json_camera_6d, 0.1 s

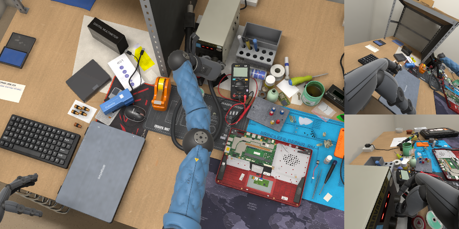R 153 -189 1645, 17 -29 94, 86 52 0, 9, tips 16 27 123, 25 63 125, 6 44 66, -13 40 58. L -407 242 1348, 89 -1 47, 29 80 -53, 96, tips 17 13 122, 29 -106 123, 6 -107 125, -18 -107 121. Camera 1561, -10 -36 -93
{"right": {"position": [0.153, -0.189, 1.645], "rotation": [0.486, -0.807, -0.336, 0.857, 0.515, 0.001], "gripper": 0.009, "thumb": [0.016, 0.027, 0.123], "index": [0.025, 0.063, 0.125], "middle": [0.006, 0.044, 0.066], "ring": [-0.013, 0.040, 0.058]}, "left": {"position": [-0.407, 0.242, 1.348], "rotation": [0.365, -0.599, -0.712, 0.289, 0.800, -0.525], "gripper": 0.096, "thumb": [0.017, 0.013, 0.122], "index": [0.029, -0.106, 0.123], "middle": [0.006, -0.107, 0.125], "ring": [-0.018, -0.107, 0.121]}}

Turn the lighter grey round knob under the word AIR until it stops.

{"right": {"position": [0.151, -0.188, 1.645], "rotation": [0.492, -0.801, -0.341, 0.856, 0.517, 0.018], "gripper": 0.011, "thumb": [0.016, 0.025, 0.123], "index": [0.025, 0.064, 0.125], "middle": [0.006, 0.044, 0.067], "ring": [-0.013, 0.040, 0.059]}, "left": {"position": [-0.407, 0.242, 1.348], "rotation": [0.364, -0.599, -0.713, 0.289, 0.801, -0.525], "gripper": 0.096, "thumb": [0.017, 0.013, 0.122], "index": [0.029, -0.106, 0.124], "middle": [0.006, -0.107, 0.125], "ring": [-0.018, -0.107, 0.121]}}
